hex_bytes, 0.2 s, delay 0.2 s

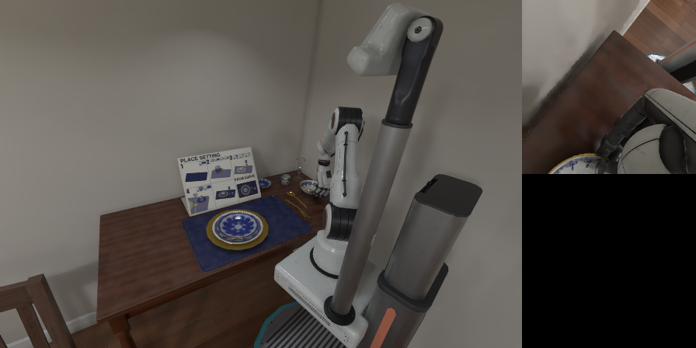R 376 728 1225, -25 86 44, 42 51 -75, 0, tips 22 56 176, 30 75 178, 6 76 178, -18 70 173, -39 73 155. Base. Camera 770, 2 46 89, 100 -4 0

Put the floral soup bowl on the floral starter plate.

7EF7C37A57F57F17E9FFF8008008008057EF7FF800800800800800800800800800800800800
